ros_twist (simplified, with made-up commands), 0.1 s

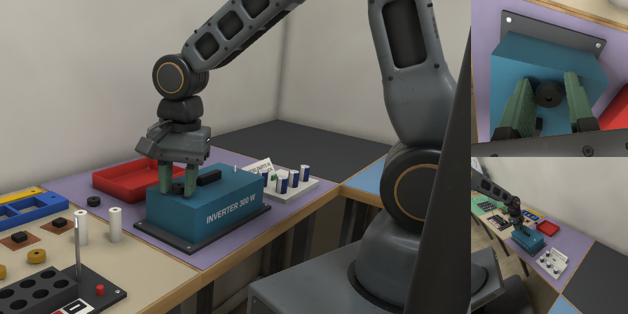R 387 196 93, 0 0 -100, 73 68 0, 32. Base. Camera -208 537 378, 75 -58 -32, -59 -80 7

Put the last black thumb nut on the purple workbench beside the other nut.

twist: {linear: {x: 0.000, y: 0.000, z: 0.000}, angular: {x: 0.02, y: 0.00, z: -2.07}}
gripper: {position: 0.032}
cmd_vel: {linear: {x: 0.000, y: 0.000}, angular: {z: 0.00}}
